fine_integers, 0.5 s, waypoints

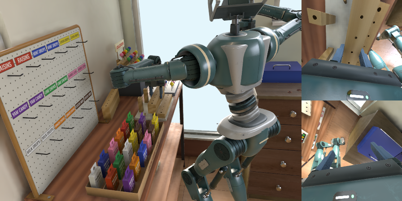R 296 -426 300, 0 0 -100, 0 -100 0, 110. L 403 185 85, 1 1 -100, -72 -69 -1, 44. Base. Camera -682 865 686, 77 -46 -44, -54 -84 -9
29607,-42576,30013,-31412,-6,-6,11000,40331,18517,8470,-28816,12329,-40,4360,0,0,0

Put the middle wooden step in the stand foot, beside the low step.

29598,-42584,30013,-31408,-9,-9,11000,40278,18448,7307,-28811,12336,-47,3548,-4,0,0
